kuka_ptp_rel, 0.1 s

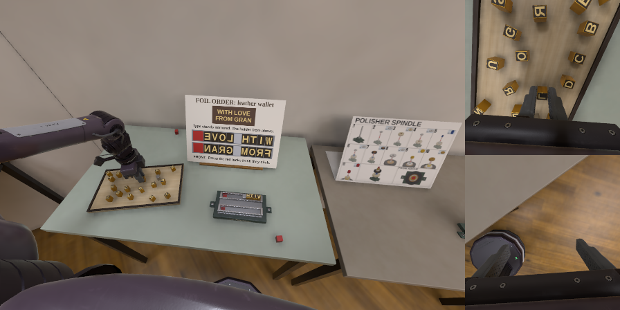R joints 6 16 69 98 1 -115 -48, 223 -639 86, 0 0 -100, -39 -92 0, 110. L joints 99 68 -127 82 -62 7 42, 457 478 39, 0 0 -100, 89 46 0, 18. Torso joints 795. Base. Head 11 49. Camera 131 16 654, 64 13 -75, 20 -98 0

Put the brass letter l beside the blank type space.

L: GRIP(0.0)
